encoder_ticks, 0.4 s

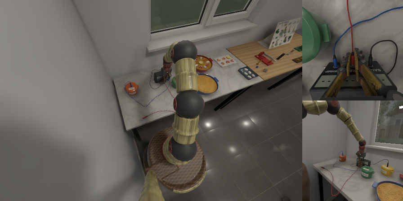R joints 22 38 23 75 0 43 -20, 655 -254 44, 0 -1 -100, 3 100 -1, 9. Torso joints 273. Camera 40 162 888, 46 -20 -86, -39 -92 0
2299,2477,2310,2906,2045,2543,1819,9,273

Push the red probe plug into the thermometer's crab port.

2298,2488,2304,2889,2053,2541,1814,0,273
